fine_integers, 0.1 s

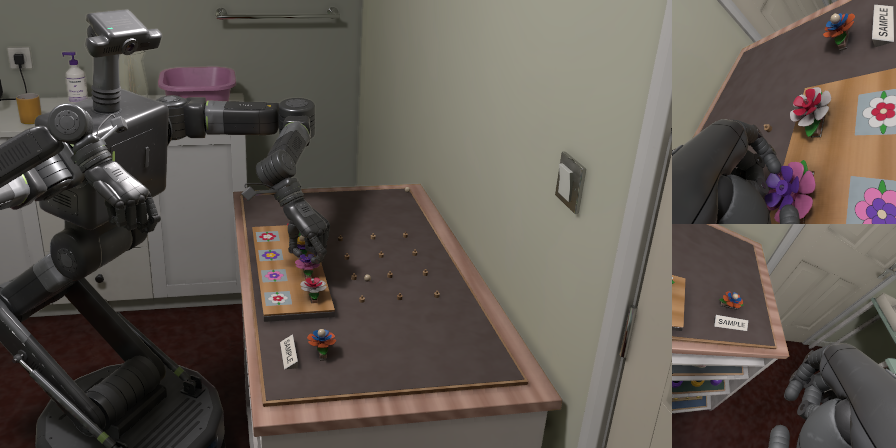R 400 -342 260, 0 0 -100, 100 0 0, 14, tips 17 27 106, 18 67 108, 6 43 74, -10 40 66, -21 39 60. L 558 35 62, 6 -2 -100, -96 29 -7, 19, tips 17 -24 106, 17 -71 107, 6 -43 69, -10 -41 61, -22 -40 56. Base. Camera 1296 -1310 893, -40 81 -43, 89 45 2
40017,-34214,26047,-22184,-22198,-56,1375,1693,2657,10593,1762,6723,10768,573,4340,7433,-973,4049,6555,-2140,3872,5952,55781,3511,6165,-18510,24902,-890,1853,1683,-2366,10612,1677,-7097,10740,606,-4340,6866,-1032,-4116,6140,-2157,-3999,5571,0,0,0

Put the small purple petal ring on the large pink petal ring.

40016,-34230,26042,-22183,-22199,-52,1365,1692,2660,10594,1755,6716,10775,570,4345,7447,-975,4052,6570,-2123,3877,6008,55860,3521,5691,-18509,24900,-901,1637,1687,-2509,10588,1679,-6940,10694,604,-4341,6856,-1049,-4138,6120,-2116,-3993,5638,10,-9,1
